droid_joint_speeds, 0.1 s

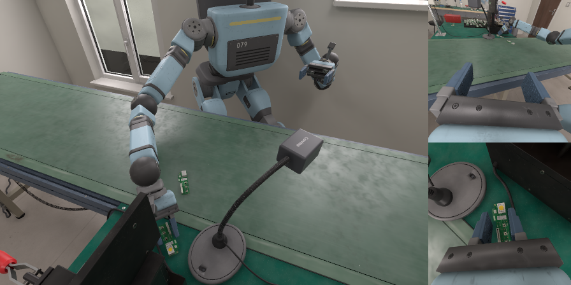R joints 49 48 -28 58 -120 56 -12, 790 -645 36, 67 4 -74, 5 -100 0, 33. L joints 19 33 -25 136 -115 45 -16, 457 97 189, 42 -90 -9, -91 -42 -8, 94. Torso joints 137. Camera 1101 -645 594, -69 31 -65, 41 91 -1

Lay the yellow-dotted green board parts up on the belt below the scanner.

[-0.03, -0.04, -0.01, -0.08, 0.01, -0.08, -0.06, 0.65, 0.00, 0.00, 0.00, 0.00, 0.00, 0.00, 0.00, 0.00, 0.000]
